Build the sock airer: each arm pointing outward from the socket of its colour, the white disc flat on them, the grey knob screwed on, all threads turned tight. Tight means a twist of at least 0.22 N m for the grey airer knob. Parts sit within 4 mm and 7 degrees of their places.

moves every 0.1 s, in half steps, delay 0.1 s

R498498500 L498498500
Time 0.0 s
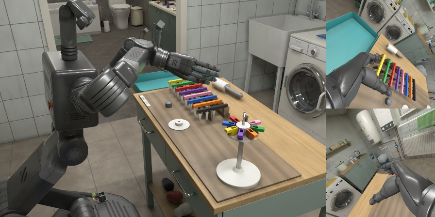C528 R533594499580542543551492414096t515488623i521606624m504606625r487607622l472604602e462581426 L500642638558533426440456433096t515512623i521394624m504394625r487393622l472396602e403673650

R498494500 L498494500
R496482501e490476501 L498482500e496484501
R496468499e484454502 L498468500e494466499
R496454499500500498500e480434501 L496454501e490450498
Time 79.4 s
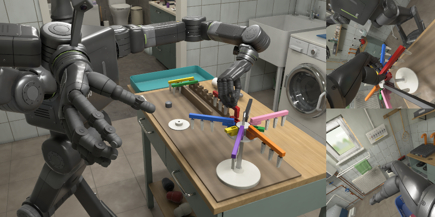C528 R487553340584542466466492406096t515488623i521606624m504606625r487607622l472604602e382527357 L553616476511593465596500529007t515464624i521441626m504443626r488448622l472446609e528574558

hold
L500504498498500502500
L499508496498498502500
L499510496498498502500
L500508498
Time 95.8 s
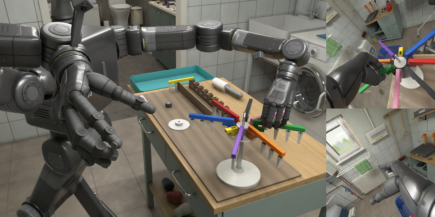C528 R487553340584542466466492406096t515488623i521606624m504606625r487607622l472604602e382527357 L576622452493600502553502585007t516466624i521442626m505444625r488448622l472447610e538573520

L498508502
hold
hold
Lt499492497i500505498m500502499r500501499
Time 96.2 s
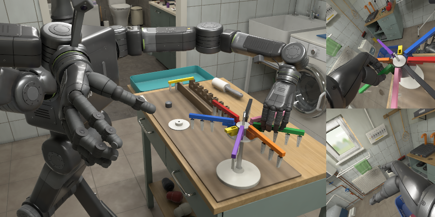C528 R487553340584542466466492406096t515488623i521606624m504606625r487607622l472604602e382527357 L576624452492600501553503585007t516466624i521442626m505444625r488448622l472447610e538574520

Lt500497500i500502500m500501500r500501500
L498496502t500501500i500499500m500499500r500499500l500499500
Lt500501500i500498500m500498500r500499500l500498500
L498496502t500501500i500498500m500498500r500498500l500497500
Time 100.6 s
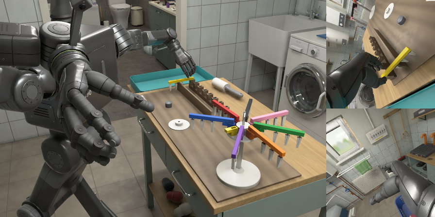C528 R487553341584542466466492406096t515488623i521606624m504606625r487607622l472604602e383526357 L528655640538591512469500595028t515475625i521432626m504432625r487431622l472429610e462596598

L499502496t500497500i500502500r500504500l500504500
L499512494t501493499i500504499m500502500
L499522492500500498500t500497500i500503500r500502500l500502500
L501524494t500495500i500506500m500505500r500506500l500505499
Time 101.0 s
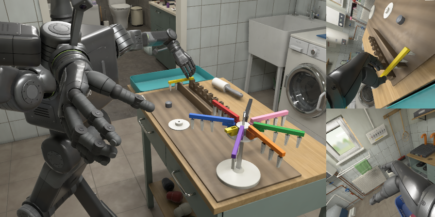C528 R487553341584542466466492406096t515488623i521606624m504606625r487607622l472604602e383526357 L528658640539591512469500595021t515470624i521435625m504433625r487434622l472433610e462597598

L501520496m500505500l500506500
L502510498t500495500i500506500m500505500r500506500l500506500
L502504498t500495500i500506500m500505500r500506500l500505500
Lt500495500i500506500m500505500r500506500l500506500
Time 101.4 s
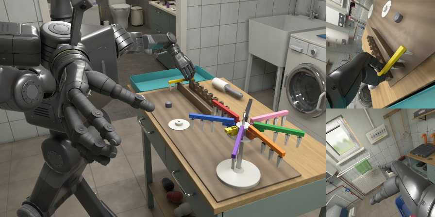C528 R487553341584542466466492406096t515488623i521606624m504606625r487607622l472604602e383526357 L528661640539591512469500595011t515466625i521440626m504439626r487441622l472439609e463599597

Lt500499500i500502500m500505500r500506500l500506500
Lt500500499i500501499r500506499l500506500
Lt500494498i500505498m500501499r500503499
Lt501488497i500508498
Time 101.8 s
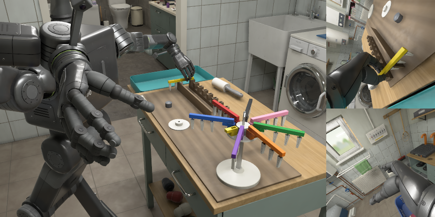C528 R487553341584542466466492406096t515488623i521606624m504606625r487607622l472604602e383526357 L528661639539591512469500595009t515466625i521442626m504442626r487448621l472446609e463599597

L500494498t501485496i500509498m500502498
L499488496m500503498
L501476496t501488496i499509497m500504498
L502456498
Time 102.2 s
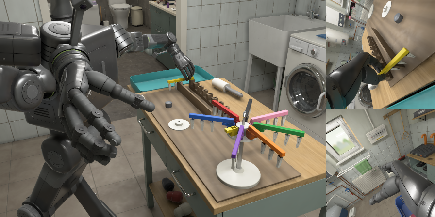C528 R487553341584542466466492406096t515488623i521606624m504606625r487607622l472604602e383526357 L527659639539591512469500595008t515464625i521442627m504441625r487448621l472447609e462598598

L502436498
L502422498
L501424496
L499440496
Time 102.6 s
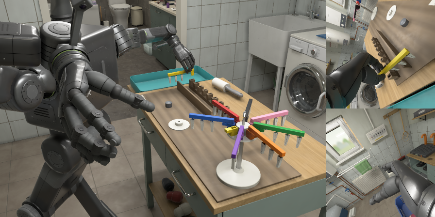C528 R487553341584542466466492406096t515488623i521606624m504606625r487607622l472604602e383526357 L528646639539591512470500595008t515464624i521442626m504441625r487448621l472447609e458593599

L500462498
L502480498
hold
hold
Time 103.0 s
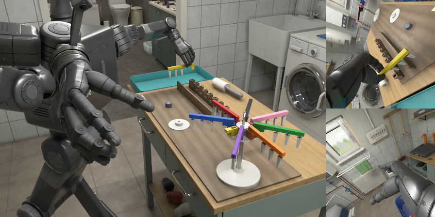C528 R487553341584542466466492406096t515488623i521606624m504606625r487607622l472604602e383526357 L528641639539591512469500595008t515464624i521442626m504441625r487448621l472447609e457591600

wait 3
L501498496
L501498492
hold
Lt503488496
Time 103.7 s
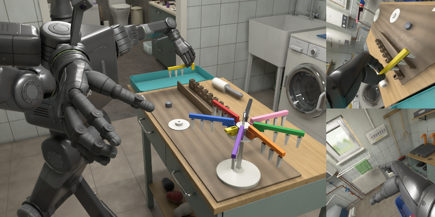C528 R487553341584542466466492406096t515488623i521606624m504606625r487607622l472604602e383526357 L528641639539591512469500595008t515464624i521442626m504441625r487448621l472447609e456591600

hold
hold
L503492479
L506484459
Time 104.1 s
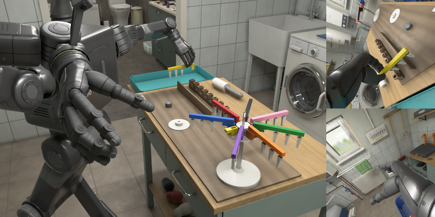C528 R487553341584542466466492406096t515488623i521606624m504606625r487607622l472604602e383526357 L528641638539591512469500595008t515464624i521442626m504441625r487448621l472447609e455591599

L507472424
L509460398498498502500
L512454375
L513452369498498500500
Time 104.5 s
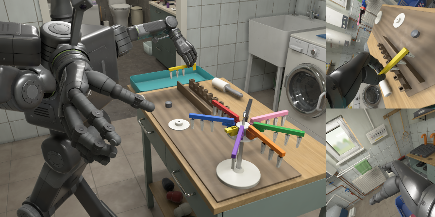C528 R487553341584542466466492406096t515488623i521606624m504606625r487607622l472604602e383526357 L529635620538592513468500595008t515464624i521442626m504441625r487448621l472447609e443592598

L514452364498498500500
L514452364
L514454364496498501500
L514456364
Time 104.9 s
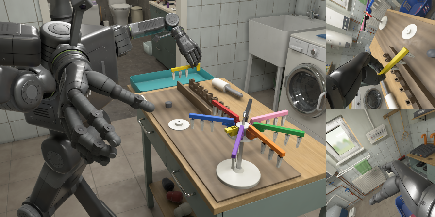C528 R487553341584542466466492406096t515488623i521606624m504606625r487607622l472604602e383526357 L532626594537592513467500594008t515464624i521442626m504441625r487448621l472447609e435590597

L512458365496498501500
L514458362
L512460365498498502500
L514462364498498502500
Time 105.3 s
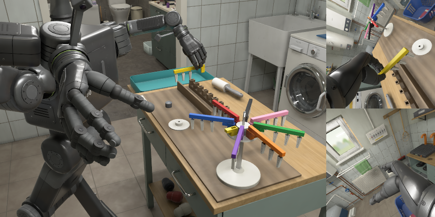C528 R487553340584542466466492406096t515488623i521606624m504606625r487607622l472604602e383526357 L534618567537592512466501594008t515464624i521442626m504441625r487448621l472447609e437585598

L514466364e553478514
L514466362496498501500e567480514
L512468365e584476510
L512470363496496501500e606478504
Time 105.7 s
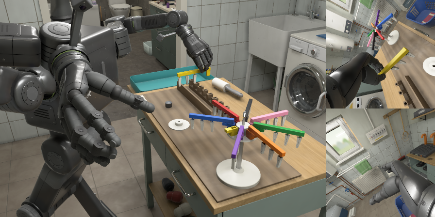C528 R487553340584542466466492406096t515488623i521606624m504606625r487607622l472604602e382527357 L536611541536593512464502593008t515464624i521442626m504441625r487448621l472447609e451580601

L513472360
L514478362t501488496i500510496
L514478362498498500500
L514482362498496500500
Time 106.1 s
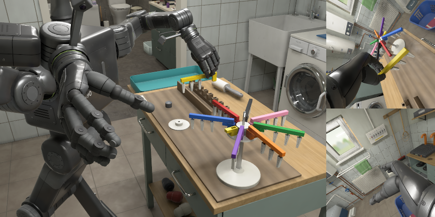C528 R487553340584542466466492406096t515488623i521606624m504606625r487607622l472604602e382527357 L538607514535593512463502593008t515465624i522443626m504441625r487448621l472447609e479575598

L513484360
L511486359496498501500e658480406
L511488359496498501500e645474389
L511488361498496500500
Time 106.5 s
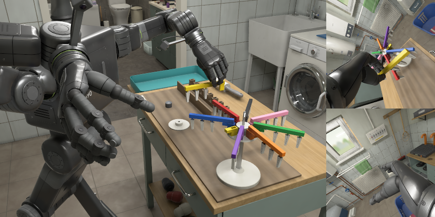C528 R487553340584542466466492406096t515488623i521606624m504606625r487607622l472604602e382527357 L541604486535593511461504592008t515465624i522443626m504441625r487448621l472447609e510571581

L513490360
L512492363498498500500
L510510375
L507530398498498500500
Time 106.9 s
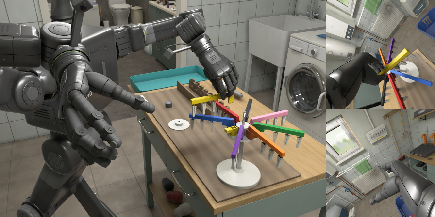C528 R487553340584542466466492406096t515488623i521606624m504606625r487607622l472604602e382527357 L543603459534593511459504591008t515465624i522443626m504441625r487448621l472447609e530568554

L503552437
L500562474e512524474
L500554498
L501536504
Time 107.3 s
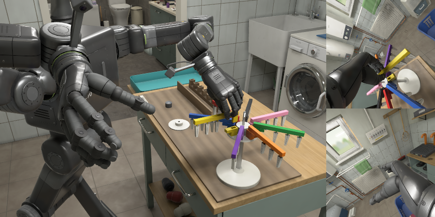C528 R487553340584542466466492406096t515488623i521606624m504606625r487607622l472604602e382526357 L544614451534593511458504591008t515465624i522443626m504441625r487448621l472447609e534572545

L501518504
hold
Lt503488496
hold
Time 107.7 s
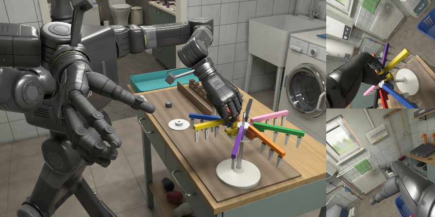C528 R487553340584542466466492406096t515488623i521606624m504606625r487607622l472604602e382527357 L544617451534593511459504591008t515465624i522443626m504441625r487448621l472447609e534574545

hold
hold
hold
L499500506
hold
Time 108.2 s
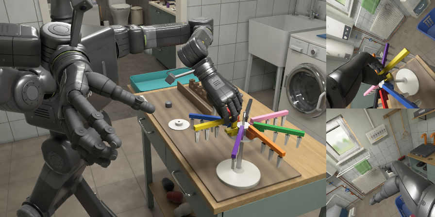C528 R487553340584542466466492406096t515488623i521606624m504606625r487607622l472604602e382527357 L544617451534593511459504591008t515465624i522443626m504441625r487448621l472447609e534574546

hold
L500498502
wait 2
L502500502502500500500
L503502504
L503506504502498500500
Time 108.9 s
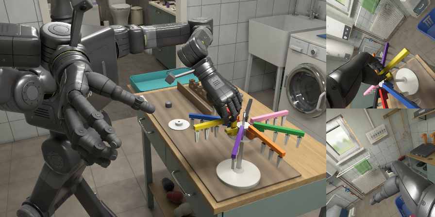C528 R487553340584542466466492406096t515488623i521606624m504606625r487607622l472604602e382527357 L544617452534593512459504591008t515465624i522443626m504441625r487448621l472447609e534574546

L501508504
L500512502
L500514500
L500520502
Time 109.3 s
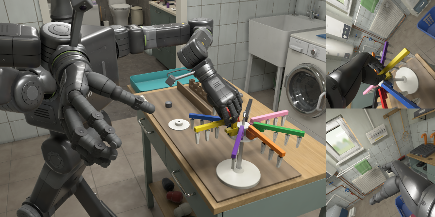C528 R487553340584542466466492406096t515488623i521606624m504606625r487607622l472604602e382527357 L544619452534593512458503591008t516465624i522443626m504442625r487448621l472447609e534575546

L500520502
L500520502
L500516502
L500510502
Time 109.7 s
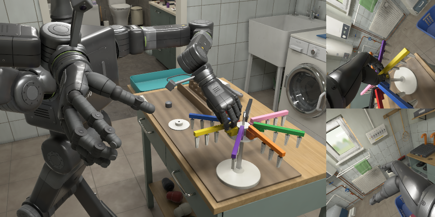C528 R487553340584542466466492406096t515488623i521606624m504606625r487607622l472604602e382527357 L544623452534593513458503591008t516465624i522443626m504442625r487448621l472447609e534577546

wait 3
L502498502t501494499i499505499m500501500
Lt500501500i500501500m500501500
Li500499500m500499500r500499500l500499500
Lt500501500i500498500m500498500r500498500l500498500
L500498502t500501500i500497500m500497500r500497500l500497500
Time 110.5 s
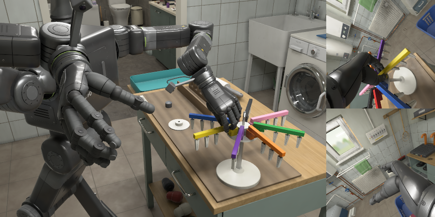C528 R487553340584542466466492406096t515488623i521606624m504606625r487607622l472604602e382527357 L544624452534593513458503591011t516467625i522442626m504441625r487448621l472446609e534577546

L500494502t500502500i500497500m500497500r500496500l500496500
L500484502t500508500i500491500m500492500r500489500l500491500
L500470500i500492499l500487500
L500444500i499494499r500491500
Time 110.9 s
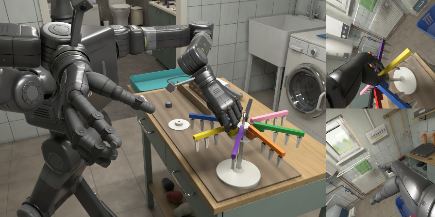C528 R487553340584542466466492406096t515488623i521606624m504606625r487607622l472604602e382527357 L544622452534593512458503591021t516471625i522435626m504435625r487440621l472439609e534576546

L499420504t499499500i499500500m500501500l501495500
L497404521498504498500t499504500i499496500m500497500r500492501l501493500e489452522
L495410545496506499500t500509500i500491500m500491500r500489501l500489500e476456554
L491446586490512500500t500511500i500490500m500489500r500489500l500488500
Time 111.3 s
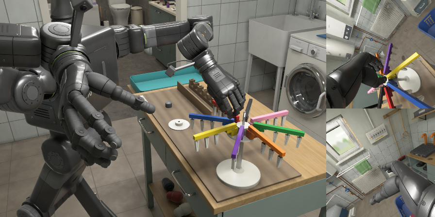C528 R487553340584542466466492406096t515488623i521606624m504606625r487607622l472604602e382527357 L544606454535593511459504591029t515475625i521431626m504431625r487431622l473429610e532568550

L488486621486516502500i500493500
L485516642486518502500r500496500
L481528642488518502500
L473540633492516501500
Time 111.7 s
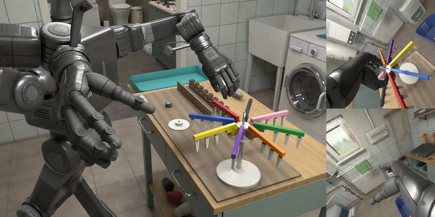C528 R487553340584542466466492406096t515488623i521606624m504606625r487607622l472604602e382527357 L541604477535594499469512594048t515484625i521422626m504422625r487421622l473419610e510573581

L466552626496514503500
L461564617501512506500
L458570609503510508500e348498555
L457578604505510507500
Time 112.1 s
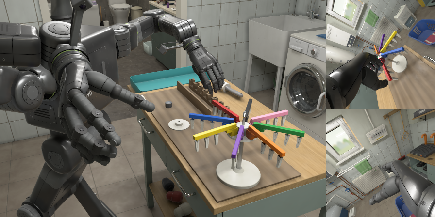C528 R487553340584542466466492406096t515488623i521606624m504606625r487607622l472604602e382527357 L534615501533594494478514597048t515485625i521422626m504422625r487421622l473419610e478574598

L454582600507510507500
L454586596509510509500
L451588594510510511500e408490504
L451590592510510511500e421494500
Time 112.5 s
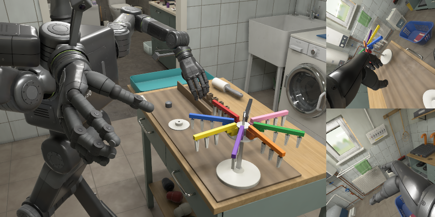C528 R487553340584542466466492406096t515488623i521606624m504606625r487607622l472604602e382527357 L524631521527596496484509598048t515485625i521422626m504421625r487421622l473419610e455571601

L451590590512508510500e437500495
L454590584511508508500
L460592573509508509500
L473590549
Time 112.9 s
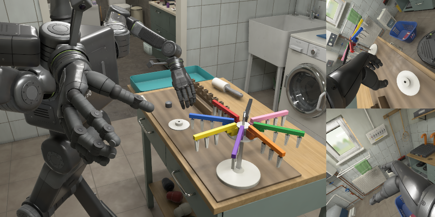C528 R487553340584542466466492406096t515488623i521606624m504606625r487607622l472604602e383527357 L514650539521598500489502599048t515485625i521422626m504422625r487421622l473419610e445572600

L487580524
L497560507502502502500
L502538500
L502518498
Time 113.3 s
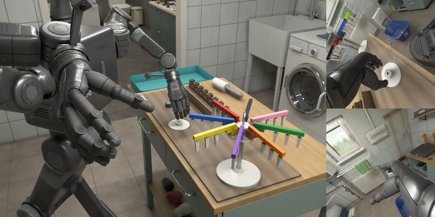C528 R487553340584542466466492406096t515488623i521606624m504606625r487607622l472604602e383527357 L511664544519598502491500600048t515485625i521422626m504422625r487421622l473419610e450574601

hold
hold
hold
hold
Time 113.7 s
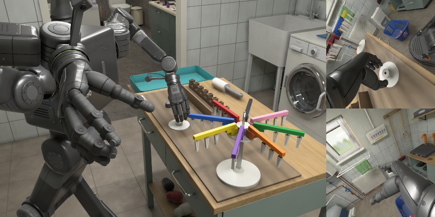C528 R487553340584542466466492406096t515488623i521606624m504606625r487607622l472604602e382527357 L511666544519598502491500600048t515485625i521422626m504422625r487421622l473419610e450574601

hold
hold
L503498495
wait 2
L502500498
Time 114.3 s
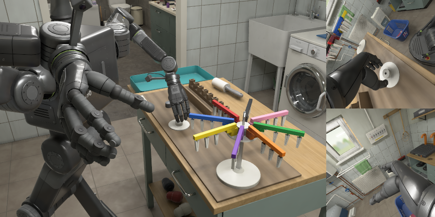C528 R487553340584542466466492406096t515488623i521606624m504606625r487607622l472604602e383527357 L511666543519598502491500600048t515485625i521422626m504421625r487421622l473419610e451574601

hold
hold
L506512499t500499500i500501500m500502500r500502500l500502500
L508524499t500496500i500503500m500503500r500503500l500501500
L506530499t500494500i500506500m500505500r500505500l500504500e514518502
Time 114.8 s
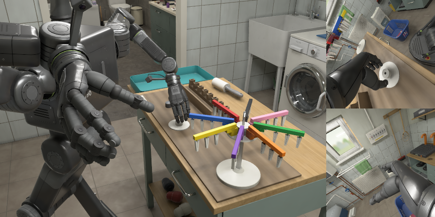C528 R487553340584542466466492406096t515488623i521606624m504606625r487607622l472604602e383527357 L512668543519598502491500600046t515484625i521423626m504423625r487422622l473420609e453575601

L504526497m500505500r500505500
L502516498t500495500i500506500m500505500r500506500l500503500
L502508498t500495500i500506500m500505500r500506500l500504500
Lt500495500i500506500m500505500r500506500
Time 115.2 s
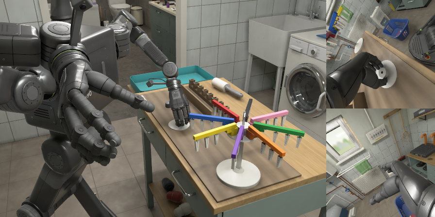C528 R487553341584542466466492406096t515488623i521606624m504606625r487607622l472604602e382527357 L512672543519598502491500600033t515477625i521430626m504429625r487429622l472424609e455577601

Lt500495500i500506500m500505500r500506500l500504500
L502502500500498500500t500499500i500507500m500505500r500506500l500504500
Li500502499m500505500r500506500l500504500
L500502502500500500500t500499499i500501499m500505500r500506500l500505500
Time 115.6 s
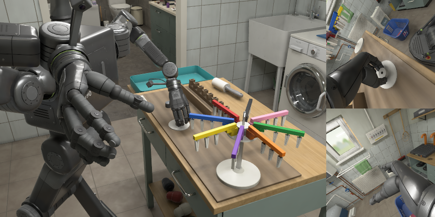C528 R487553340584542466466492406096t515488623i521606624m504606625r487607622l472604602e382527357 L513672543519598502490500600028t515477625i521434626m504435626r487437622l472429610e454578601

L500500502m500506500r500506500l500505500
L500494500t500493498i500505499m500500499r500503500l500509500
L502484498t501488498i500507499m500500499
L502468498t501486497i500508498m500501498
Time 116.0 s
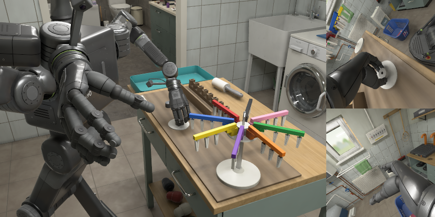C528 R487553341584542466466492406096t515488623i521606624m504606625r487607622l472604602e382527357 L512671543519598501490500600026t515476624i521434626m504436625r487442622l472438610e454577601

L502454498m500503499
L500438500
L500432498t501489498
L502442498i499509498
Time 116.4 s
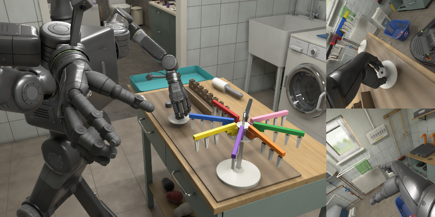C528 R487553340584542466466492406096t515488623i521606624m504606625r487607622l472604602e382527357 L512660543519598502490500600025t515475624i521434626m504436625r487442622l472439610e447574601

L502460498t501487497m500504498
L502478500
hold
hold
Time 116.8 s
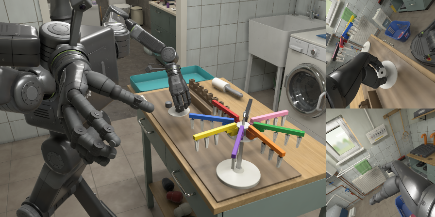C528 R487553340584542466466492406096t515488623i521606624m504606625r487607622l472604602e383527357 L512655543519598502490500600025t515475624i521434626m504436625r487442622l472439609e445572600

L502500498
hold
L505492491
L509478482500504498500
L521456463499508496500
L534430442499514492500
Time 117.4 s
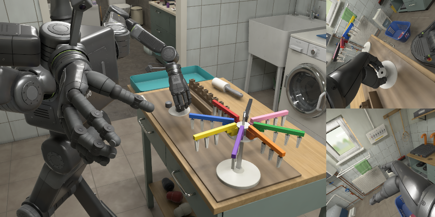C528 R487553340584542466466492406096t515488623i521606624m504606625r487607622l472604602e382527357 L513652541520598501492501600025t515475624i521434626m504436625r487442622l472439609e447572601

L543410423499518490500e547508505
L548398414499520490500
L549398410501522492500
L551400409501522492500
